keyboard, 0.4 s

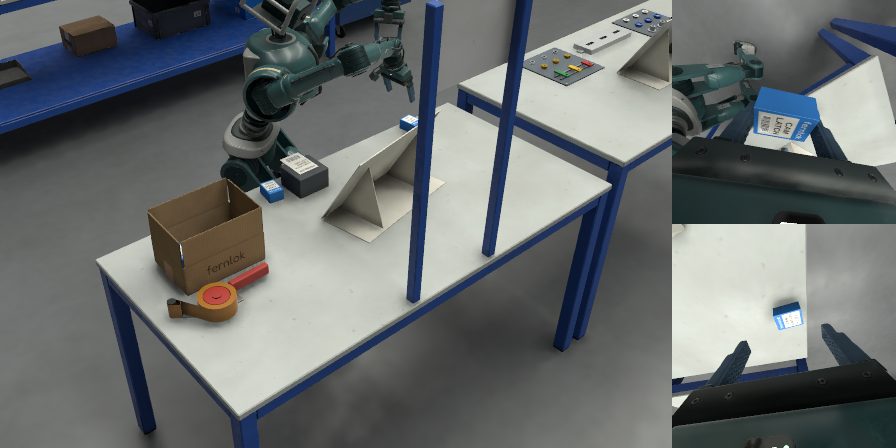R 221 1287 2468, 22 95 23, -69 -1 73, 100. L 186 1213 2725, -6 97 -25, 98 0 -21, 72. Base. Camera 1468, 0 60 80, 100 1 0

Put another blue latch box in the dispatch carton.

R> d29 f52 w17 L> d1 f2 e1 x12
